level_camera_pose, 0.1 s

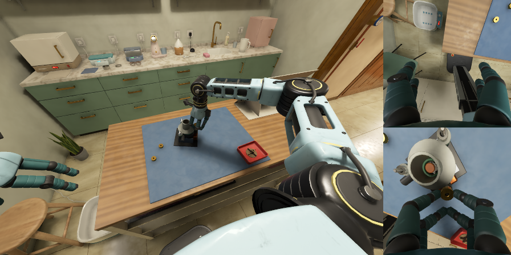R 38 468 452, 0 100 0, 59 0 80, 18, tips 18 -17 131, 19 17 131, -19 6 127, -19 -6 127. L -329 290 82, 0 100 0, 88 0 47, 112, tips 19 66 131, 19 -66 131, -19 -66 131, -19 66 131. Base. Head -28 47. Camera 586, 0 73 69, 100 0 0
R509617363500600500559500580018t500500500i500500500m500500500r500500500 L418573270500600500588500547112t500500500i500500500m500500500r500500500 B500500500 E500500

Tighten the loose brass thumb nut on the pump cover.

R508617362500600500584500554003t500512495i500481492m500492496r500507496 L418572270 E501500
